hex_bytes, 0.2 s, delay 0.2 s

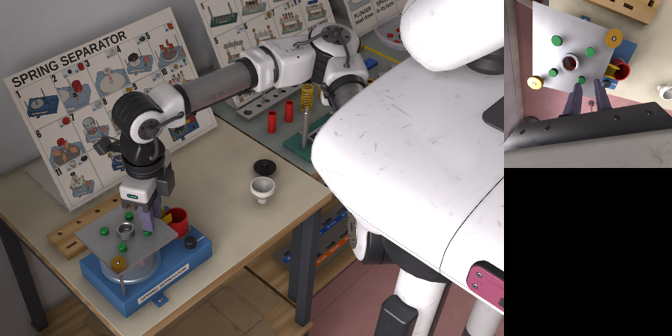R -173 837 802, -1 100 0, 26 0 97, 23. Base. Camera 989, 0 67 75, 100 0 0

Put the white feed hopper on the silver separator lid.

6E59F684C800800800616800800800
